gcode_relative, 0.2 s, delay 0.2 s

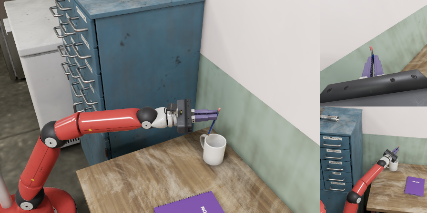R 703 -338 241, 87 -49 10, -44 -85 -31, 6. Camera 168 -1013 897, 36 72 -59, 90 -44 1

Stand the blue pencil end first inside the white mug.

G91 G1 X0.6 Y-0.5 Z0.3 A-0.1 B-0.6 C-0.2 S0.0
